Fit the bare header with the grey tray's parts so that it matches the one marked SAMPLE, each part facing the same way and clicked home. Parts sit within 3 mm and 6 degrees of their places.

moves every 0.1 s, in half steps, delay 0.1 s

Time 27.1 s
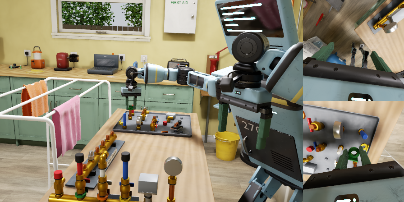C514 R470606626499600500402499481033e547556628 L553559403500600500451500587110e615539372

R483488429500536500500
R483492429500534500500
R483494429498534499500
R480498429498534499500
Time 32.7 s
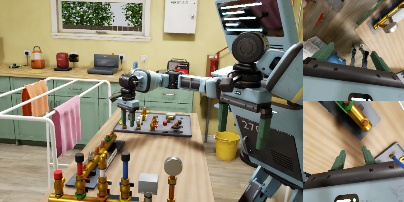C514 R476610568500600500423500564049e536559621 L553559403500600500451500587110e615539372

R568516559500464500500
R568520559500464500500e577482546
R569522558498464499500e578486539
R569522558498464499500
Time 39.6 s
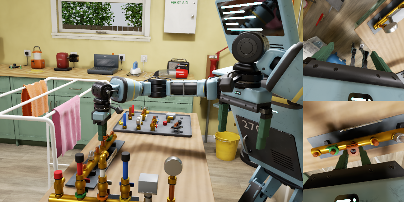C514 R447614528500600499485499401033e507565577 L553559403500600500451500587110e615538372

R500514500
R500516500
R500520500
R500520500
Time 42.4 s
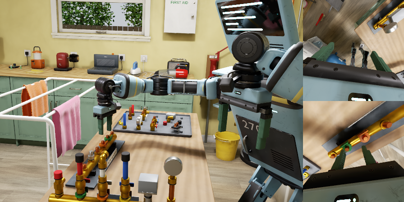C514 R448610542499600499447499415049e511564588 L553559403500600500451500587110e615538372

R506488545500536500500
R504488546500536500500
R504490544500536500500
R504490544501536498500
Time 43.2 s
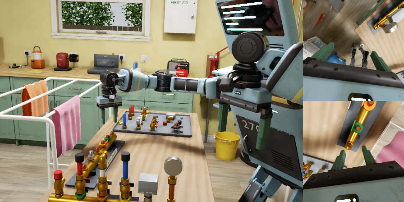C514 R450605562500600500410500457049e517562600 L553559403500600500451500587110e615538372

R504492544500536500500
R504492544500536500500
R504492544500536500500
R503494545500536500500
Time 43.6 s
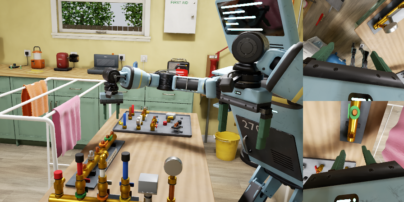C514 R451603572500600500401500484049e520561605 L553559403500600500451500587110e615538372

R503494545500536500500
R504494544500536500500
R506494545503536500500
R506494545503536500500
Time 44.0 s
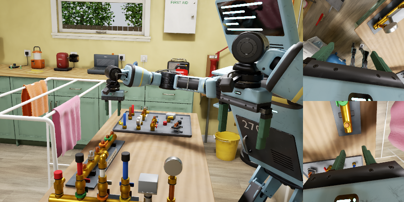C514 R452602582500600500401500512049e524560609 L553559403500600500451500587110e615538372

R503496545500536500500
R503496545500538500500
R504496544500538500500
R506496545500536500500
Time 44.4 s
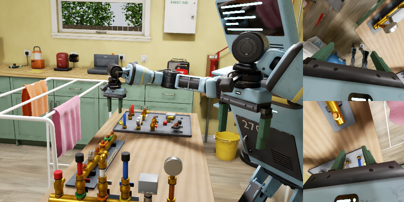C514 R453601592500600500408500540049e526559612 L553559403500600500451500587110e615538372

R504498544500536500500
R503498545500536500500
R504500544500536500500
R504500544500536500500
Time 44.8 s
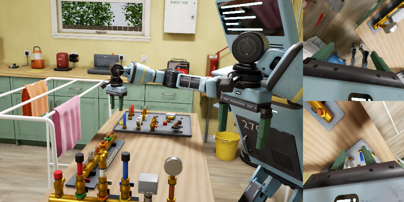C514 R454601602501600500423501564049e529559614 L553559403500600500451500587110e615538372

R504500544500536500500
R506502545500536500500
R506504545502536501500
R503506545502536501500
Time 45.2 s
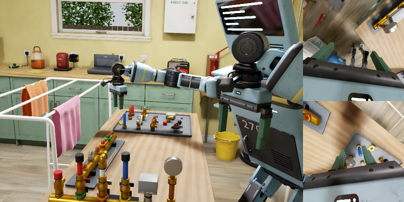C514 R455601611500600500444501583049e531559616 L553559403500600500451500587110e615538372

R503506545500536500500
R504508544500536500500
R504510544500536500500
R503514545500536500500
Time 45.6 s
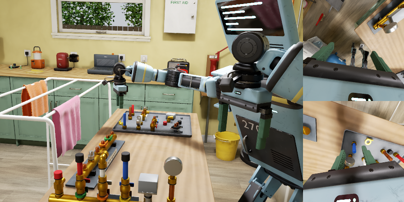C514 R456603621501600499469501595049e532559617 L553559403500600500451500587110e615538372

R503518545500538500500
R506522545502536501500
R506528545502536501500
R506540545500536500500
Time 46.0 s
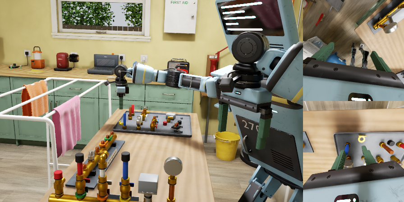C514 R457608631500600499497501600049e532559618 L553559403500600500451500587110e615538372

R503554540500532500500
R500568530500524500500
R501572517502516501500
R502560510
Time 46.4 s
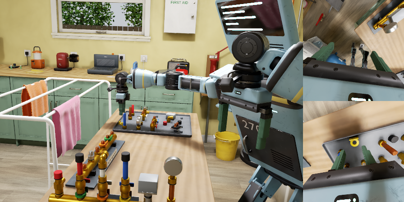C514 R457622638500600499516501599049e531563616 L553559403500600500451500587110e615538372

R502538504
R500516500
hold
hold
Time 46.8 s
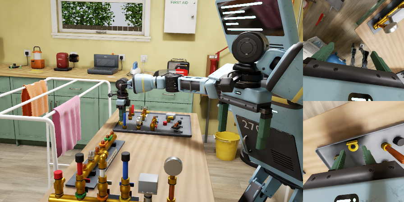C514 R457627638500600499517501599049e531564616 L553559403500600500451500587110e615538372

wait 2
R498516499500502500500
R500530497
R500534497
R502528501
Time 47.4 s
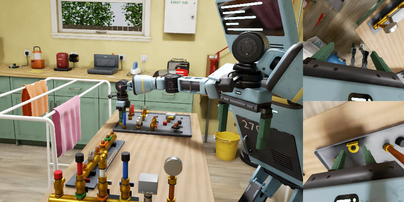C514 R457632638500600499518501598049e530566615 L553559403500600500451500587110e615538372

R502518501
R500508500
hold
hold
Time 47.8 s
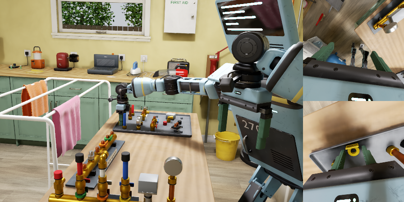C514 R457635638500600499518501598049e530567615 L553559403500600500451500587110e615538372

R500500500500500500473
hold
hold
hold
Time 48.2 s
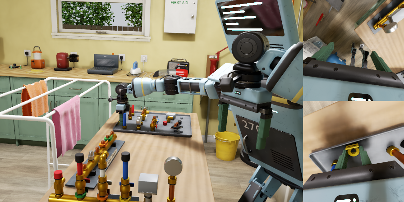C514 R457635638500600499518501598033e530567615 L553559403500600500451500587110e615538372

R500498500
R500488500
R500478500
R500464500
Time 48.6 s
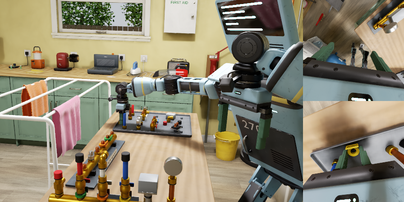C514 R457633638500600499518501598033e530566615 L553559403500600500451500587110e615538372

R500456500
R500460500
R500472500
R500486500
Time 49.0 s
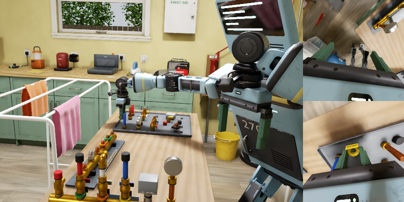C514 R457624638500600499518501598033e531563616 L553559403500600500451500587110e615538372

hold
hold
R500480497
R499456492500494500500
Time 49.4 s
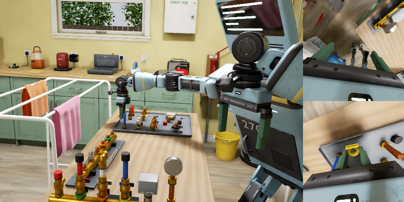C514 R457622638500600499518501598033e531563617 L553559403500600500451500587110e615539372

R497442476498484499500
R496438462498474499500
R494448452500466500500
R495462451500464500500
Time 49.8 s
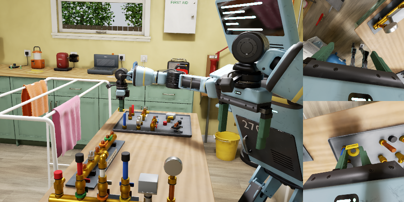C514 R457609631500600499499501600033e533560618 L553559403500600500451500587110e615538372

R495472451501464498500
R494478449500464500500
R495484448498464499500
R495486448498464499500
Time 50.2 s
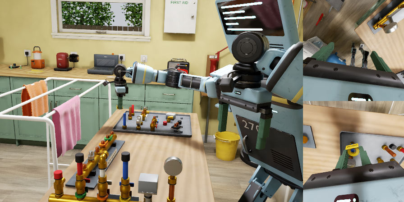C514 R456604619500600500472500596033e532559617 L553559403500600500451500587110e615538372

R494488449500464500500
R494492449500464500500
R494494449498464499500
R495494451498466499500
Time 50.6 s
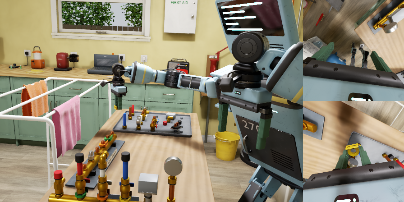C514 R454602608501600500446501584033e530560615 L553559403500600500451500587110e615538372

R494494449500466500500
R494496449500464500500
R494498449500464500500
R494500449500464500500
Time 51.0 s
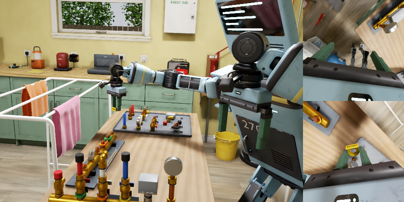C514 R453601597500600500425500567033e527561613 L553559403500600500451500587110e615538372

R495500451500464500500
R497500449498464499500e488494487
R497500449498464499500e485494484
R494500449500464500500e485504481
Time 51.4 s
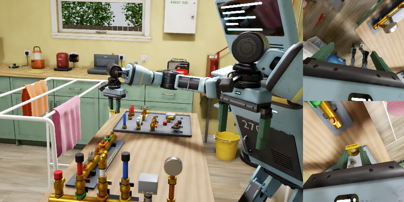C514 R452601586501600500410501543033e524560609 L553559403500600500451500587110e615539372

R494504449500464500500
R495504451500464500500
R495502451499464502500
R494504449500464500500
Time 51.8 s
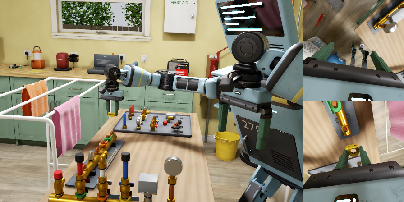C514 R451601575500600500401500516033e521562605 L553559403500600500451500587110e615539372

R494504449500466500500
R494506449500466500500
R495506451500464500500
R495506451500464500500
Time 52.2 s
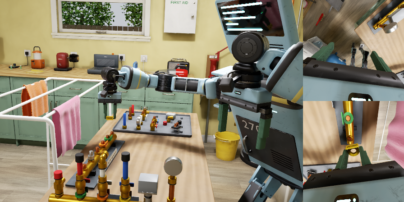C514 R450603563500600500401500489033e517563599 L553559403500600500451500587110e615539372

R494506449500464500500
R494506449500464500500
R495506448500464500500
R495508451500464500500
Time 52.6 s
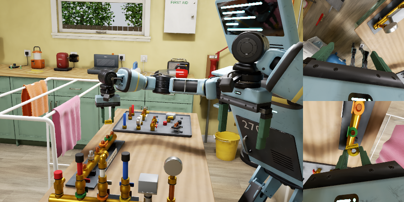C514 R449604552500600500408500462033e513564592 L553559403500600500451500587110e615539372

R495508451499464502500
R494508449497464500500
R494508449498464499500
R494508449500466500500
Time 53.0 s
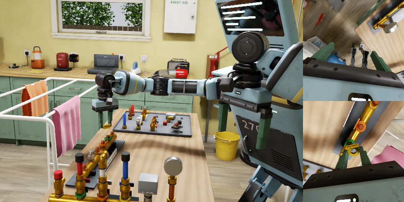C514 R448606541500600499422500438033e510565585 L553559403500600500451500587110e615539372

R494510449502466501500
R495510451500464500500
R495510451500464500500
R495510448500464500500
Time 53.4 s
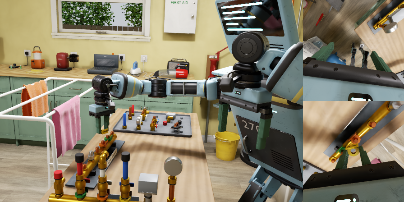C514 R446608530500600500441499419033e507565577 L553559403500600500451500587110e615539372

R495512448500464500500
R495512451499464502500
R495512451499464502500
R495514451500464500500
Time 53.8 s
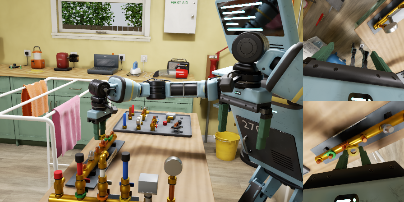C514 R446611519500600499466499406033e505566568 L553559403500600500451500587110e615539372

R494514455500468500500
R495514463500476500500
R499508480500486500500
R500502494
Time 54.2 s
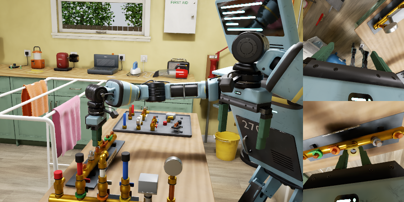C514 R445613511500600499485499401033e504566560 L553559403500600500451500587110e615539372

hold
hold
R500506500
R500510500500502500500
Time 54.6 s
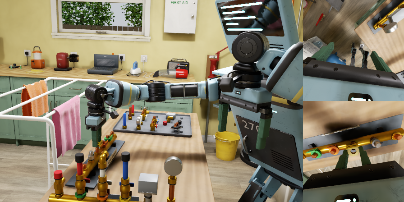C514 R445614511500600499485499401033e504566560 L553559403500600500451500587110e615539372

R500514500
R500516500
R500518500
R500520500
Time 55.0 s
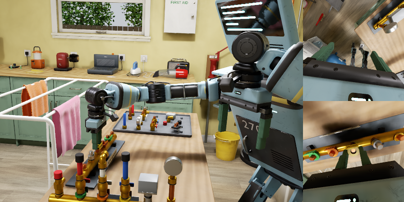C514 R445617511500600499484499401033e505568560 L553559403500600500451500587110e615539372

R500520500
R500518500
R500512500
R500508500
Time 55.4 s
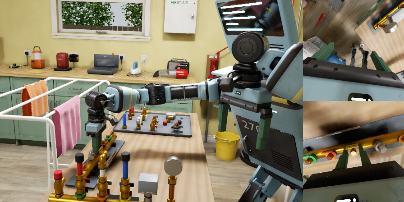C514 R445621511500600499484499401033e505570560 L553559403500600500451500587110e615539372

hold
R500504500
hold
hold
R500500500
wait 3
R500500500500500500512
hold
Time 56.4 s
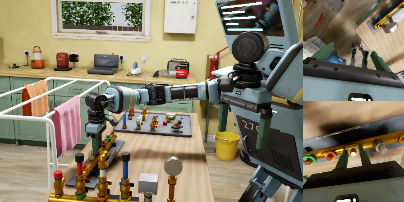C514 R445621511500600499484499401037e505570560 L553559403500600500451500587110e615539372

hold
hold
R500494500
R500476500
R502458504500504500500
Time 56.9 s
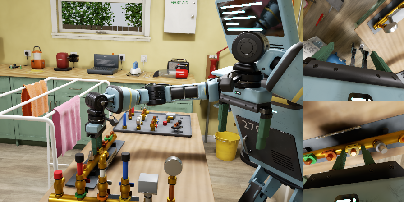C514 R445620511500600499484499401045e505569560 L553559403500600500451500587110e615539372

R505448518500510500500
R509452538500518500495
R515462556498528499500
R518472567498534496500
